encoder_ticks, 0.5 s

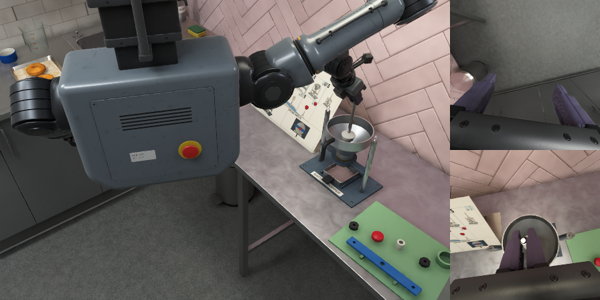R joints 1 119 -36 124 -47 -29 2, 322 -622 359, 25 -52 -82, -90 -43 0, 12. L joints 39 -2 -4 61 3 -100 2, 636 204 232, 0 0 -100, 0 100 0, 94. Torso joints 670. Base. Camera -749 -36 1159, 75 -10 -66, -17 -99 -3
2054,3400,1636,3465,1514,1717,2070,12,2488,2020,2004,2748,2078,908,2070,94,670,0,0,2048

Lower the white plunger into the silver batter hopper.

2041,3380,1637,3456,1518,1700,2064,0,2488,2020,2004,2747,2078,908,2070,94,670,0,0,2048
